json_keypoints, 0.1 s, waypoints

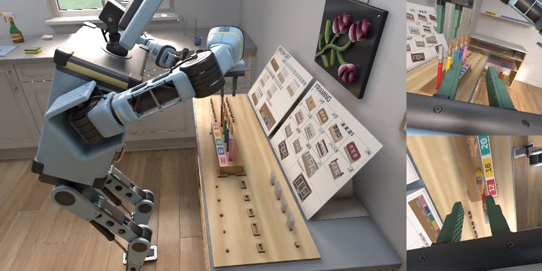R 486 20 1075, 0 0 -100, -100 1 0, 33. L 356 196 1066, 25 -97 4, -97 -25 0, 36. Base. Camera 318 -989 1559, 6 83 -55, 100 -9 -2
{"right": {"points": [485.7, 19.2, 1195.0, 512.1, 19.6, 1075.0, 459.4, 20.1, 1075.0]}, "left": {"points": [326.1, 311.7, 1061.9, 328.7, 188.6, 1066.4, 382.7, 202.4, 1066.1]}, "base": [0.0, 0.0, 0.000]}

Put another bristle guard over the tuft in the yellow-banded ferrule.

{"right": {"points": [508.0, -53.3, 1195.5, 533.5, -53.5, 1075.3, 480.7, -53.1, 1075.7]}, "left": {"points": [326.3, 311.3, 1061.9, 329.0, 188.2, 1066.3, 382.9, 201.9, 1066.1]}, "base": [0.2, 0.0, 0.000]}
